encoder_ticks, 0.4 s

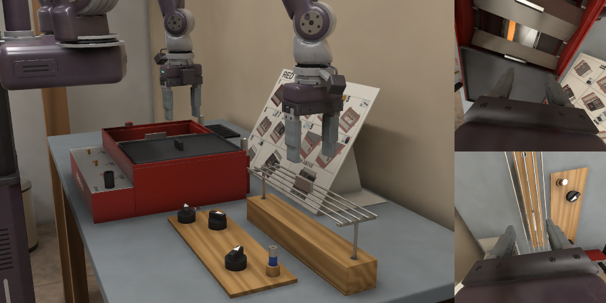R joints 42 50 8 94 0 28 -134, 383 -481 188, 0 0 -100, -100 -4 0, 64. L joints -38 11 62 89 2 18 -46, 303 -4 179, -1 -1 -100, 99 12 -1, 64. Torso joints 857. Base. Camera -99 -1240 439, 38 89 -27, 92 -39 -2
2526,2622,2137,3114,2044,2364,524,64,1616,2172,2753,3062,2066,2253,1519,64,857,0,0,2048

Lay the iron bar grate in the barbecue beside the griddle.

2526,2622,2137,3115,2044,2364,524,64,1860,2188,2760,3068,2054,2228,1413,64,857,0,0,2048
